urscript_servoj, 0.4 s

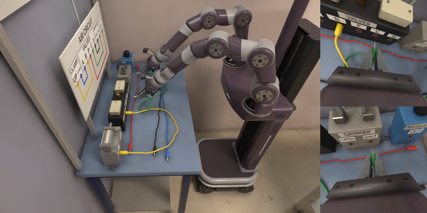R joints 1 11 68 59 64 -6 110, 615 -220 68, 70 -10 -71, -1 -99 14, 14. L joints -22 23 51 64 93 -11 109, 614 11 74, 68 -7 -73, 3 -99 12, 14. Torso joints 681. Base. Camera 498 835 787, 1 -72 -70, -100 1 -2
servoj([0.0204, 0.1865, 1.1948, 1.0266, 1.1115, -0.0987, 1.9249]) # right
rq_move(218) # right
servoj([-0.3854, 0.3966, 0.8869, 1.1111, 1.6290, -0.1977, 1.9038]) # left
rq_move(218) # left
set_torso([0.681])
set_base([0.000, 0.000, 0.0000])

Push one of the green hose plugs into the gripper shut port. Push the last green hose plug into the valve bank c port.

servoj([0.0304, 0.2342, 1.2158, 0.9417, 1.0828, -0.0640, 1.9208]) # right
rq_move(255) # right
servoj([-0.3653, 0.4418, 0.9025, 1.0432, 1.5944, -0.1572, 1.9026]) # left
rq_move(254) # left
set_base([0.000, 0.000, 0.0001])
